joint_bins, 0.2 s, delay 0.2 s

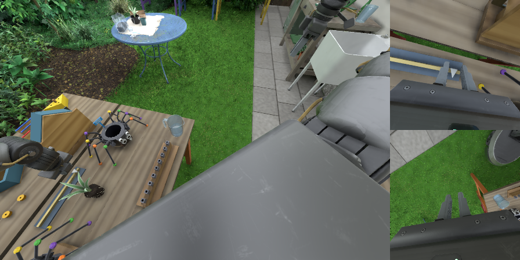R joints -15 129 -17 77 -54 49 -119, 395 -704 426, 12 7 -99, -53 84 0, 16. L joints 85 36 -125 79 -53 -19 2, 599 422 63, 26 28 -93, 73 -68 0, 28. Torso joints 835. Base. Camera 110 -36 717, 46 -28 -84, -51 -86 0

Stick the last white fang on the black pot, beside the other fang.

128 128 128 128 128 128 128 37 123 126 128 122 132 130 125 65 128 128 128 128
